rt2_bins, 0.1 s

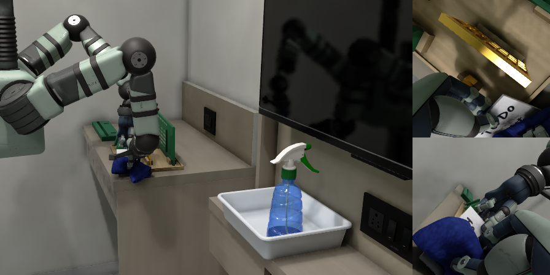R 394 -36 49, 8 50 -86, 19 84 50, 9, tips 23 18 105, 19 42 105, 3 38 105, -10 38 102. L 407 25 65, -24 -70 -67, -5 -68 73, 0, tips 14 -33 105, 21 -43 106, 6 -44 105, -8 -36 47. Base. Camera -69 -1418 507, 45 86 -25, 89 -46 2

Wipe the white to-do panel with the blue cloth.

0 128 128 127 128 128 128 254 128 128 128 128 128 128 128 128 128 128 128 128 128 128 128 128 128 128 255 128 128 128 128 128 128 128 128 128 128 128 128 128 128 128
